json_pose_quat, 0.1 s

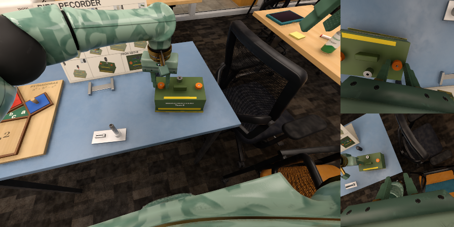R 365 -330 358, 33 -5 -94, -17 -98 -1, 34. L 542 -68 95, 1 3 -100, 29 96 3, 36. Base. Camera 172 -16 469, 53 -12 -84, -23 -97 0
{"right": {"position": [0.365, -0.330, 0.358], "rotation": [0.011, 0.981, -0.086, 0.172], "gripper": 0.034}, "left": {"position": [0.542, -0.068, 0.095], "rotation": [0.004, 0.147, 0.989, 0.016], "gripper": 0.036}, "base": [0.000, 0.000, 0.000]}

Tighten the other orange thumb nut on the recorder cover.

{"right": {"position": [0.364, -0.330, 0.358]}, "left": {"rotation": [0.004, -0.041, 0.999, 0.011]}}
